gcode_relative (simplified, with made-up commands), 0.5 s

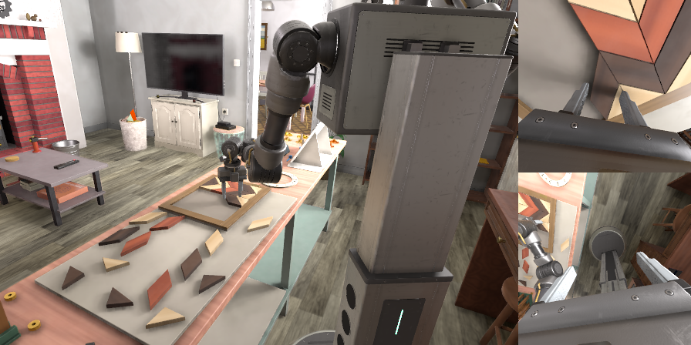R 316 -26 550, 0 0 -100, 0 -100 0, 110. L 450 408 50, 0 0 -100, 24 -97 0, 56. Base. Camera -700 415 621, 92 -9 -38, -9 -100 4

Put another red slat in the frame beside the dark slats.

T2 G91 G1 X-39.0 Y42.7 Z14.2 A0.0 B-0.1 C-7.9 S59.1
